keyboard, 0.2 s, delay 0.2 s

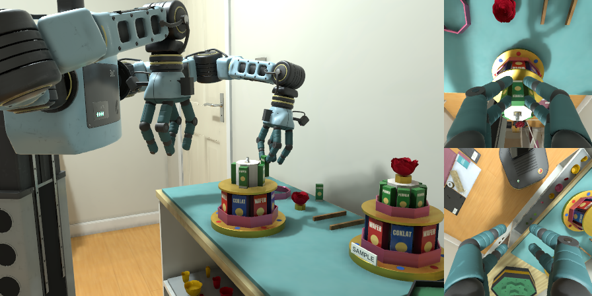R -99 121 711, 0 100 0, 46 0 89, 35, tips 19 -26 131, 19 25 131, -19 26 131, -19 -26 131. L 129 212 1016, -21 97 -9, 41 0 -91, 15, tips 18 16 131, 19 -16 131, -19 -17 131, -19 17 131. Base. Camera 398, 0 18 98, 100 2 0

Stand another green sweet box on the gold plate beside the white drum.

L> f3 s1 z12 thumb 0 9 1 index 0 -9 0 middle 0 -10 1 ring 0 9 1
